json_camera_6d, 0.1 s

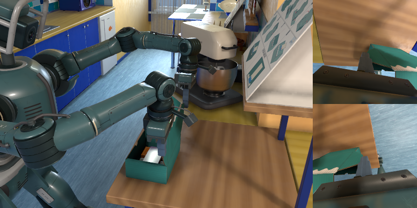R 16 131 888, 4 84 54, -27 53 -80, 0. L 107 1 1168, -4 95 30, -27 27 -92, 0. Base. Camera 658, 1 -91 -42
{"right": {"position": [0.016, 0.131, 0.888], "rotation": [0.964, 0.116, -0.241, -0.265, 0.531, -0.805], "gripper": 0.000}, "left": {"position": [0.107, 0.001, 1.168], "rotation": [0.961, 0.121, -0.247, -0.272, 0.274, -0.922], "gripper": 0.000}, "base": [0.000, 0.000, 0.000]}

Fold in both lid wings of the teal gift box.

{"right": {"position": [0.014, 0.131, 0.891], "rotation": [0.964, 0.122, -0.238, -0.266, 0.535, -0.802], "gripper": 0.000}, "left": {"position": [0.103, 0.002, 1.167], "rotation": [0.961, 0.122, -0.248, -0.272, 0.273, -0.923], "gripper": 0.000}, "base": [0.000, 0.000, 0.000]}
